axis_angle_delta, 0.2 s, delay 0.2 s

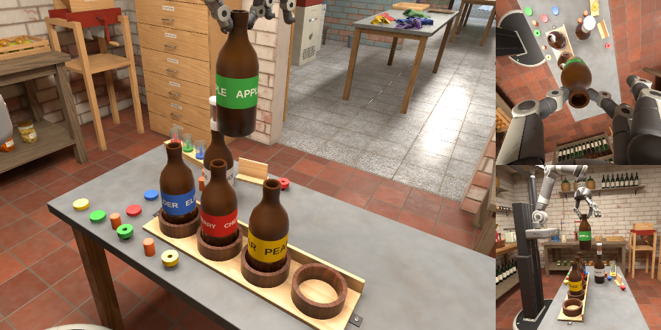R 507 -262 515, 6 -2 -100, 95 -30 7, 26, tips 0 -26 175, 30 94 176, 0 23 177, -30 95 176. Camera -15 -685 612, 68 51 -52, 61 -79 3

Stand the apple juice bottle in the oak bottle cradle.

position: 0.0 -10.1 0.2; rotation: -0.80 -0.59 0.13 0.6; gripper: 1.1; thumb: 0.0 3.2 -1.4; index: 0.0 0.0 0.0; middle: 0.0 -4.5 -2.5; ring: 0.0 0.0 0.0
